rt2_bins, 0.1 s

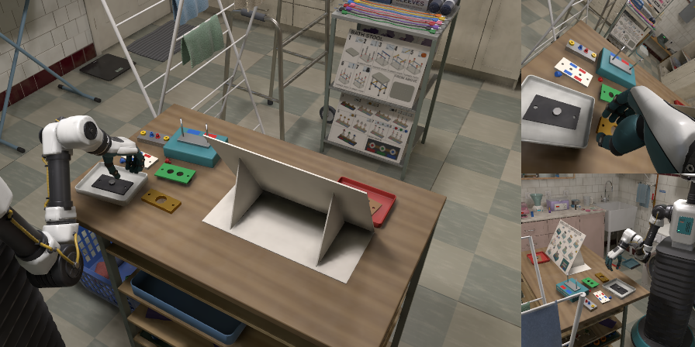R 396 -314 108, 0 1 -100, 85 -53 -1, 26, tips 15 26 125, 21 67 125, 4 67 125, -12 68 122, -27 70 109. Base. Camera -612 -786 993, 76 7 -65, 9 -100 -1

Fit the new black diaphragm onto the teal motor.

0 135 137 122 128 128 151 187 128 128 128 128 128 128 128 128 128 128 128 128 128 128 128 128 128 128
